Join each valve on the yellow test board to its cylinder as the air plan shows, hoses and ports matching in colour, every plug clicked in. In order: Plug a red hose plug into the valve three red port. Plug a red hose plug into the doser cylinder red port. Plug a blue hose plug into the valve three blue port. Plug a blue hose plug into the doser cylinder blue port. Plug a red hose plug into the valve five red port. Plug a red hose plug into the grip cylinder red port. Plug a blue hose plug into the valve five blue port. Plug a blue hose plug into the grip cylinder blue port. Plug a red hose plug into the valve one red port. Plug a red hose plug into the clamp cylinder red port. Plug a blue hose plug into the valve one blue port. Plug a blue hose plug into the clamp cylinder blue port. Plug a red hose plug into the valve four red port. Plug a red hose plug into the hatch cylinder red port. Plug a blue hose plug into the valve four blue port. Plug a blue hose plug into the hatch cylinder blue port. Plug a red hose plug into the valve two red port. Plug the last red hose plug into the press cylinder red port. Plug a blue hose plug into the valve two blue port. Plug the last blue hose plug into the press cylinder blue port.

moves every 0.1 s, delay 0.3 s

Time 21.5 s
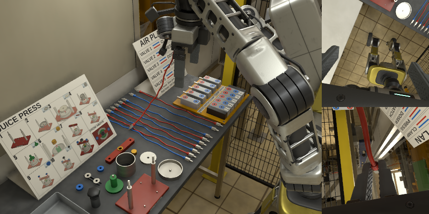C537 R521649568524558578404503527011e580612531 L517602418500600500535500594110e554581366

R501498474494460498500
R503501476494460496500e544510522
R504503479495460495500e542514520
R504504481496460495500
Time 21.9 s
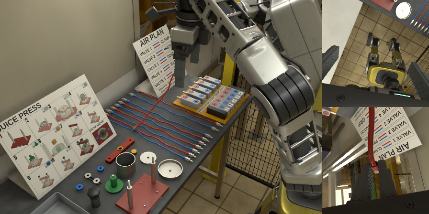C537 R521647557481565574404504472011e599607542 L517602418500600500535500594110e554581366

R505506483497460494500
R506508485498460494500
R506509486498460494500
R507509486499460493500
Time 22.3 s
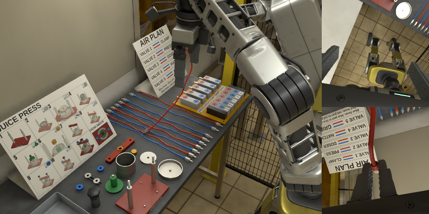C537 R523647547448572546438506422011e617614551 L517602418500600500535500594110e554581366

R507510487500460493500
R507511488501459493500e501507502
R507512488502459494500
R508512488502460494500
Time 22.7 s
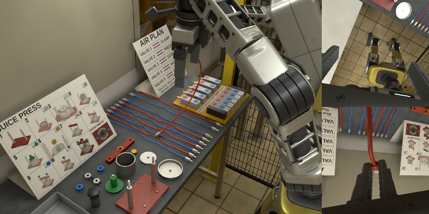C537 R526651540438578509494506400011e627624556 L517602418500600500535500594110e554581366

R510514488503460494500
R511514488504459495500
R512515488505459496500
R514516489506460497500e481496497
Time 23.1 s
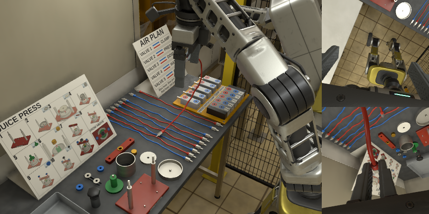C537 R529656535451584476553506415011e625627556 L517602418500600500535500594110e554581366

R516517489507461498500
R519517489508460499500
R521519489509460500500
R523520489510461501500
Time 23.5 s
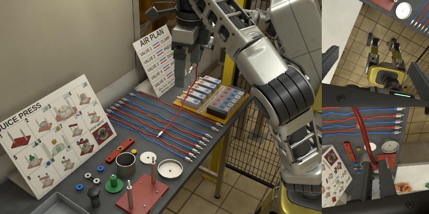C537 R534663530478589459592506462011e617627556 L517602418500600500535500594110e554581366

R524520490510462501500
R525522492511463502500e502501501
R528525495512464504500e509502502
R532529502513469506500
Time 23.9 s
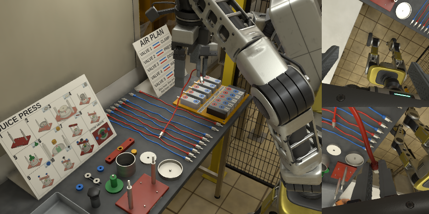C537 R543671525501594465598507521011e613628556 L517602418500600500535500594110e554581366

R535533511514476510500
R536536519515484513500
R536536525515491516500
R534535528513496517500
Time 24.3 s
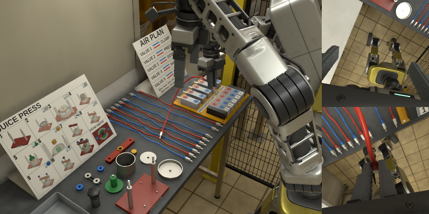C537 R556682523509599487573503569011e618630557 L517602418500600500535500594110e554581366

R533533531511497516500
R529529535511498516500
R524523541511498518500e571536455
R521518545512499519500e564532447
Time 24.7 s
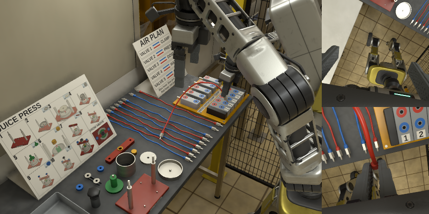C537 R571698533486599508560501580011e645645557 L517602418500600500535500594110e554581366

R518513548517502520500e551525446
R512510548518503519500e534509459
R504508546514502516500
R495507540509501511500
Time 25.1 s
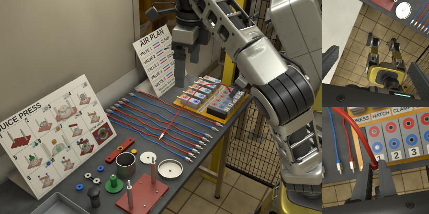C537 R582709550461589523556503583011e676661538 L517602418500600500535500594110e554581366

R483506532505501506500
R478507522
R483511513e484504517
R491512507
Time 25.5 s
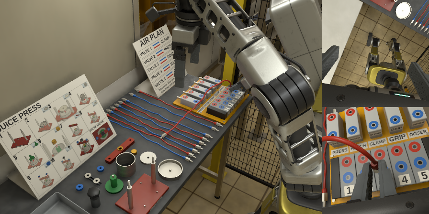C537 R584713569443571541558499581011e685664527 L517602418500600500535500594110e554581366

hold
hold
R500500499
hold
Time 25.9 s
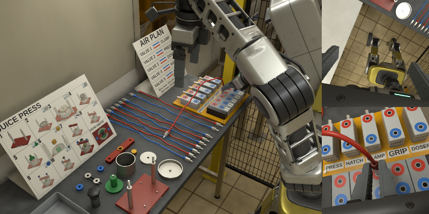C537 R577717576442569543559499581011e678665535 L517602418500600500535500594110e554581366

hold
hold
hold
hold
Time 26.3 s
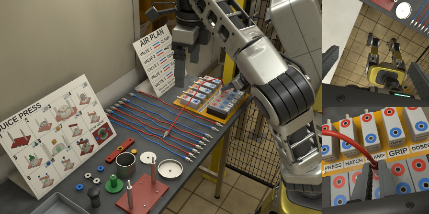C537 R577718576442569543559499581011e678665535 L517602418500600500535500594110e554581366

hold
R499502499501500501500
R499504498501499502500
R500505499
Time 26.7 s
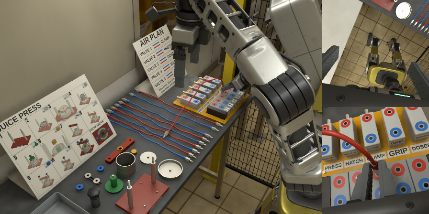C537 R577718576442569543559499581011e678665535 L517602418500600500535500594110e554581366

R500506500500500501500
R500507500
R500507500
hold
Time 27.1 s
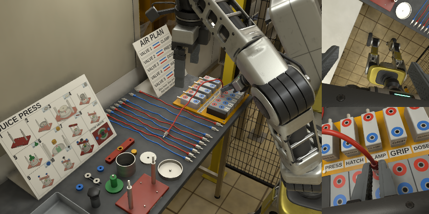C537 R577719576440568543558499582011e678666534 L517602418500600500535500594110e554581366

hold
hold
R501501500
R501497499
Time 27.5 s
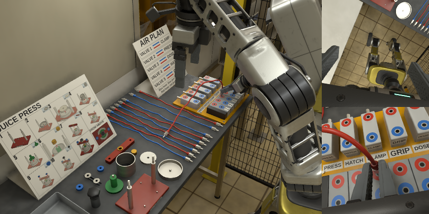C537 R577720576439566544558499581011e678667534 L518602418500600500535500594110e554581366

R501496500498500498500
R501497499498500498500
R501501500
R501505500
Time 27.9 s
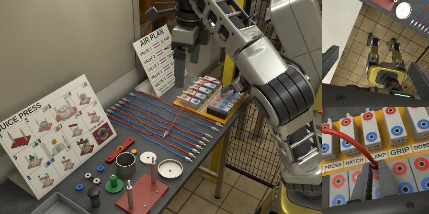C537 R577719575440568543558500581011e678667534 L517602418500600500535500594110e554581366

R500507500e499505499
R500506500e499505499
hold
hold
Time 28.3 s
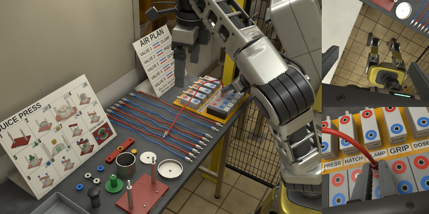C537 R577720575441569542558500581011e678665535 L517602418500600500535500594110e554581366

R501508500
R501513500
R501516501
R502519500
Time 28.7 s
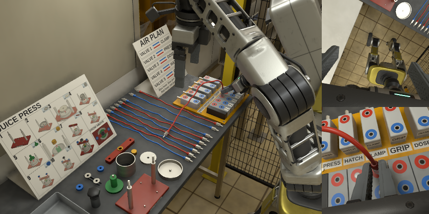C537 R577721575441569542558500581011e678666535 L517602418500600500535500594110e554581366

hold
R503518500
hold
hold
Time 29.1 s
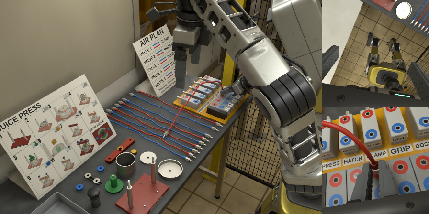C537 R577722575439566544558499582011e678668534 L518602417500600501535500594110e554581366

R502506501
R503500501
R502503501
R501507501e498504500
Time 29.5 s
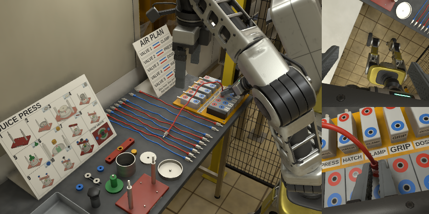C537 R577723575439567544558499581011e678668534 L518602417500600500535500594110e554581366

R502512501
R502516502
R502517501
R502517501497501497500
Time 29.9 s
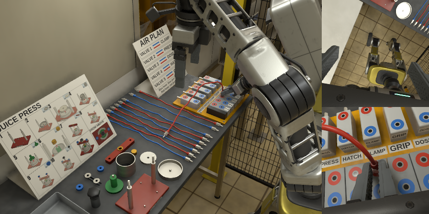C537 R578723575440568543558500582011e678667535 L518602417500600500535500594110e554581366

hold
hold
R502509502
R502503502496501496515
R502501501
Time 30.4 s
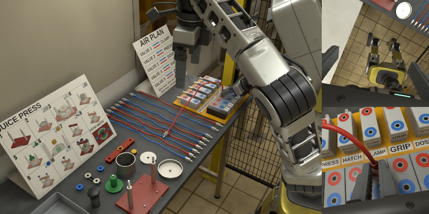C537 R578723575439566544558499582011e678669533 L518602417500600501535500594110e554581366

R500499501
hold
R502498498
R513491491
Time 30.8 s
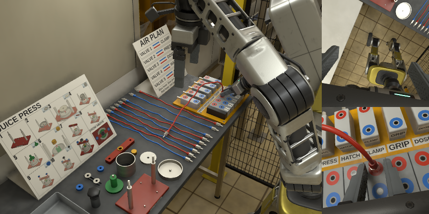C537 R578724576441569542559500581026e678667535 L517602418500600500535500594110e554581366

R524482483e525494474
R529478479e529491467
R525478476499501499500e523481474
R509481468491504493500e504474502
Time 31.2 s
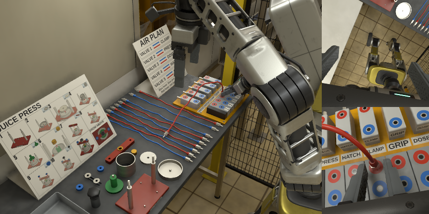C537 R580722574442570542559500581026e680665533 L517602418500600500535500594110e554581366

R492486459483507486500e482481531
R480491455480509482500e457489553
R475494456481511480500e435488564
R471494455482513480500e419482563
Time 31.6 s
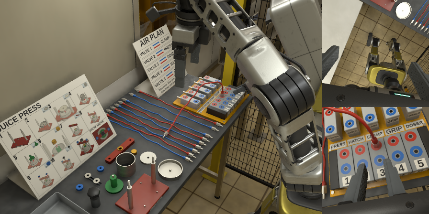C537 R590712563446574540561502579026e688658524 L518602418500600500535500594110e554581366

R468493454483515481500
R463493457483519484500
R459493461484522488500e415476518
R455493466486526493500e428480507
